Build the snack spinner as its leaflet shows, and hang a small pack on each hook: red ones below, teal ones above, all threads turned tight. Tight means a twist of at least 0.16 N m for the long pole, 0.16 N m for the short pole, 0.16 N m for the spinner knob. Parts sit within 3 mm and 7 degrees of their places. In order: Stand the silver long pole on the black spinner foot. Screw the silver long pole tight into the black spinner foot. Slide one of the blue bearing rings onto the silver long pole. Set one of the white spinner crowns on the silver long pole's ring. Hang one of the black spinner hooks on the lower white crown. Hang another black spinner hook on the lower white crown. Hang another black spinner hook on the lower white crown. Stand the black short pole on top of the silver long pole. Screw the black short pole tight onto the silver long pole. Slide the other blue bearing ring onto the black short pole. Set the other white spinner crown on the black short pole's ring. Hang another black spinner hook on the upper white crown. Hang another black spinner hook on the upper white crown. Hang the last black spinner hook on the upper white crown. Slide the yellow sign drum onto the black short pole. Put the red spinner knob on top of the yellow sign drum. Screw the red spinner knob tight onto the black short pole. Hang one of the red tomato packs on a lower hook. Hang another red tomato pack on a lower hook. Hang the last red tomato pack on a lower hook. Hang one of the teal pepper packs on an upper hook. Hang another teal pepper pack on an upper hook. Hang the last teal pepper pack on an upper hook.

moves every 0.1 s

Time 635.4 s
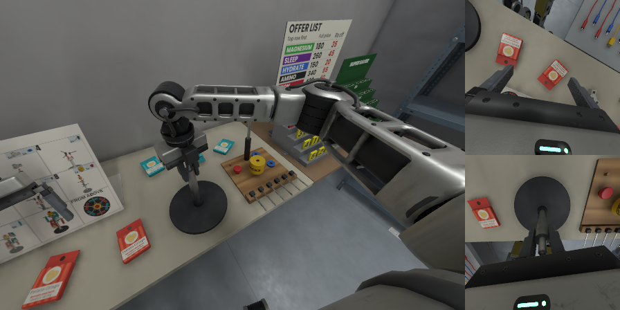C542 R467586320501600500581500559025e539535320 L393587280530591471430500429110e368531224 E484543

R499500501501557500500
R499500501501557500500
R499500501501556500500
R499500501501556500500
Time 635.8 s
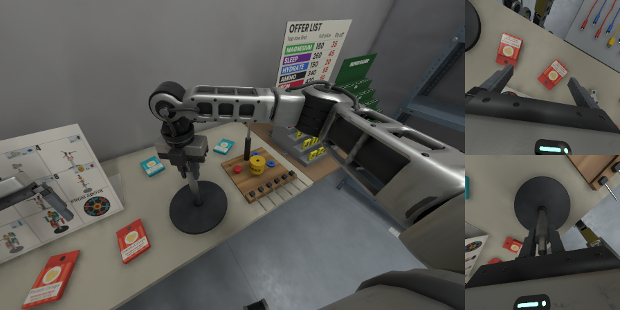C542 R467586320500600500597500477025e539536320 L393587280530591471430500429110e368531224 E484543

R500500501501556500500
R500500501500556500500e499499500
R500500501500555500500
R500500501500537500500
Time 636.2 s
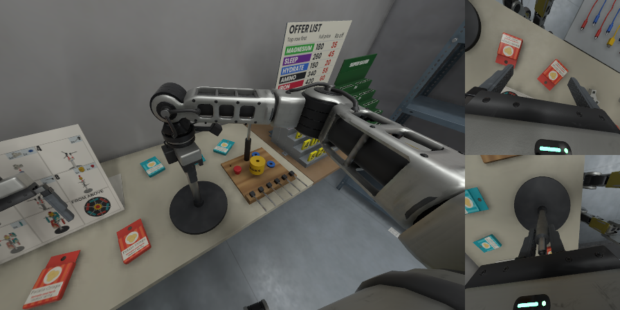C542 R467587320500600500547500412025e539537320 L393588280530591471430500429110e368531224 E484543

R500500501500514500500
hold
hold
R500500501500500500511
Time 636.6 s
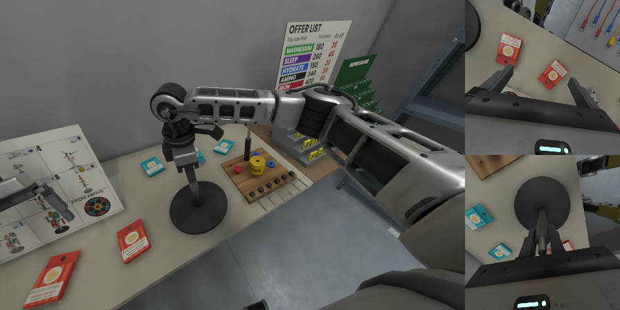C542 R467587320500600500535500406025e539537320 L393588280530591471430500429110e368531224 E484543

hold
hold
hold
R500500500500491500500
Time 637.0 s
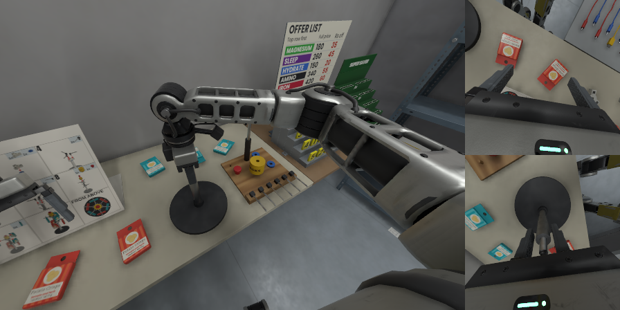C542 R467587321500600500537500407036e539537320 L393588280530591471430500429110e368531224 E484543

R500500500500469499500
R500500500500451499500
R500500500500445500500
R500500500500444501500
